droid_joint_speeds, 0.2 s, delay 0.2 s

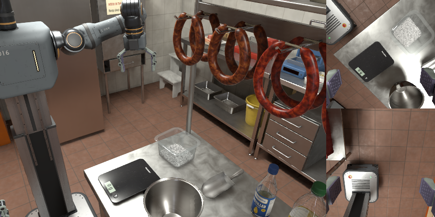R joints 57 0 59 0 -116 0, 643 -215 240, 0 0 -100, 0 -100 0, 106. L joints 26 101 122 109 -108 -4, 352 382 429, 1 7 -100, 59 81 7, 106. Torso joints 872. Camera 1192 -67 823, -71 48 -51, 55 83 2

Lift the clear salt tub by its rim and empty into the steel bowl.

[-0.01, 0.00, 0.01, 0.00, 0.00, 0.00, 0.00, -0.19, -0.86, 0.00, -0.79, -0.22, -0.29, 0.00, 0.006]
